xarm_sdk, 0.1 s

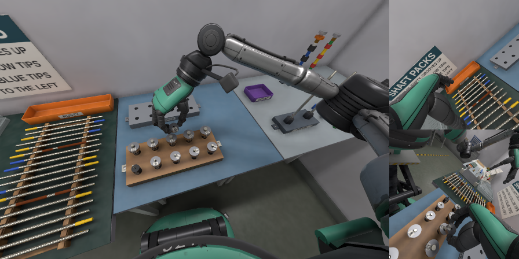R 399 -7 121, -1 0 -100, -29 96 0, 20, tips 15 28 124, 25 64 126, 6 62 125, -10 42 56, -22 42 51. L 408 386 247, 0 0 -100, -100 0 0, 96, tips 15 12 123, 21 -106 124, 4 -106 125, -13 -107 122, -28 -104 102. Camera 165 -15 420, 57 -14 -81, -18 -98 4
right.set_servo_cartesian([399.1, -6.8, 121.4, 179.8, -0.5, -163.4])
right.set_gripper_position(180)
right.move_thumb(14.8, 27.7, 123.8)
right.move_index(24.6, 63.8, 125.9)
right.move_middle(5.8, 62.2, 124.7)
right.move_ring(-9.7, 42.0, 56.0)
right.move_little(-22.0, 41.6, 50.8)
left.set_servo_cartesian([408.3, 385.6, 246.9, 180.0, 0.0, -89.9])
left.set_gripper_position(850)
left.move_thumb(15.1, 12.0, 123.1)
left.move_index(21.1, -105.7, 124.2)
left.move_middle(4.0, -106.2, 125.3)
left.move_ring(-12.6, -106.9, 121.5)
left.move_little(-28.1, -104.4, 102.2)

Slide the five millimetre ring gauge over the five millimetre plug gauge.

right.set_servo_cartesian([367.4, 38.1, 121.7, 179.6, -0.4, -163.4])
right.set_gripper_position(50)
right.move_thumb(16.3, 38.1, 121.2)
right.move_index(23.1, 56.4, 123.8)
right.move_middle(5.8, 59.3, 123.2)
right.move_ring(-9.7, 42.1, 55.9)
right.move_little(-21.5, 41.2, 51.1)
left.set_servo_cartesian([408.1, 385.7, 246.6, 180.0, -0.1, -90.0])
